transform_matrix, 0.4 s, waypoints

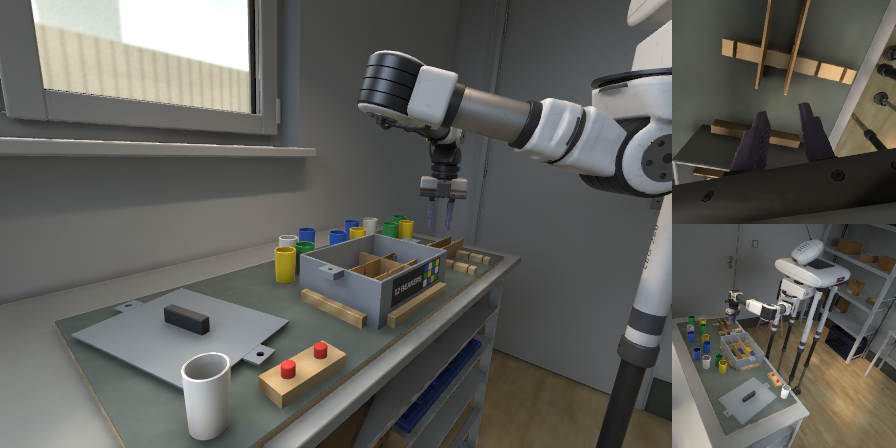R 528 -260 131, 0 0 -100, -99 -16 0, 30. Base. Camera 423 621 315, 40 -89 -22, -91 -42 4
matrix: 0.164 -0.986 0.001 0.528 -0.986 -0.164 0.001 -0.260 0.000 -0.001 -1.000 0.131; gripper: 0.030
base: 0.000 0.000 0.000

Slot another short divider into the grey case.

matrix: -0.291 -0.957 -0.002 0.497 -0.957 0.291 -0.002 -0.327 0.003 0.001 -1.000 0.113
